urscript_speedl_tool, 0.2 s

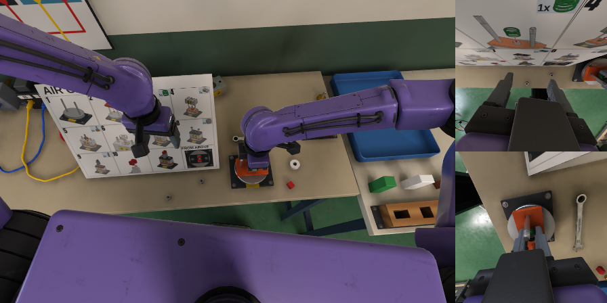R 73 615 236, 0 100 0, -7 0 100, 19. L -169 507 258, 0 100 0, 99 0 -10, 70. Base. Head 6 66. Camera 679, 0 91 41, 100 0 0

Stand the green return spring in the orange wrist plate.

speedl(in_tool([0.000, 0.000, 0.015, 0.00, 0.00, 0.00]), a=5) # right
rq_move(255) # right
speedl(in_tool([0.000, 0.000, 0.000, 0.00, 0.00, 0.00]), a=5) # left
rq_move(65) # left
set_base([0.000, 0.000, 0.00])
set_head([0.00, 0.00])
